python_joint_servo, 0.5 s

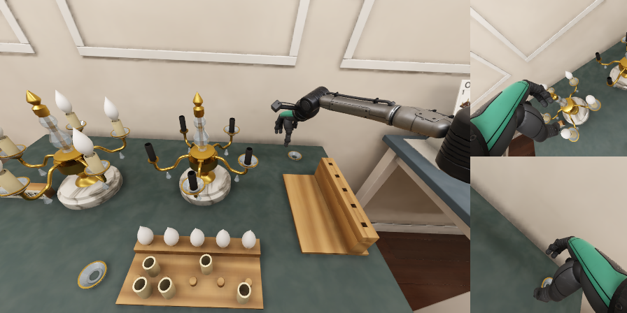R joints 102 49 -107 65 80 -43 31, 690 -362 117, 0 1 -100, 99 -10 0, 71, tips 15 3 125, 24 89 125, 6 89 125, -10 40 65, -22 39 59. L joints 116 58 -64 83 86 -96 13, 544 321 463, -1 0 -100, -98 21 1, 40, tips 15 -19 124, 24 -74 126, 6 -75 126, -10 -40 66, -21 -39 59. Torso joints 222. Base. Head -14 32. Camera 153 -22 521, 73 -21 -65, -25 -97 4
right.servo_j([1.772, 0.858, -1.869, 1.142, 1.401, -0.754, 0.533])
right.gripper.move(0.071)
right.move_thumb(0.015, 0.003, 0.125)
right.move_index(0.024, 0.089, 0.125)
right.move_middle(0.006, 0.089, 0.125)
right.move_ring(-0.010, 0.040, 0.065)
right.move_little(-0.022, 0.039, 0.059)
left.servo_j([2.022, 1.014, -1.122, 1.456, 1.501, -1.667, 0.235])
left.gripper.move(0.040)
left.move_thumb(0.015, -0.019, 0.124)
left.move_index(0.024, -0.074, 0.126)
left.move_middle(0.006, -0.075, 0.126)
left.move_ring(-0.010, -0.040, 0.066)
left.move_little(-0.021, -0.039, 0.059)
torso.move(0.222)
base.move(0.000, 0.000, 0.000)
head.move(-0.250, 0.556)

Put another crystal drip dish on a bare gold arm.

right.servo_j([1.650, 0.847, -1.893, 0.948, 1.417, -0.638, 0.549])
right.move_thumb(0.015, 0.004, 0.125)
right.move_ring(-0.010, 0.040, 0.066)
left.servo_j([2.023, 1.013, -1.122, 1.454, 1.501, -1.668, 0.234])
left.move_thumb(0.016, -0.019, 0.124)
left.move_index(0.023, -0.074, 0.126)
left.move_middle(0.006, -0.075, 0.125)
left.move_little(-0.021, -0.038, 0.058)
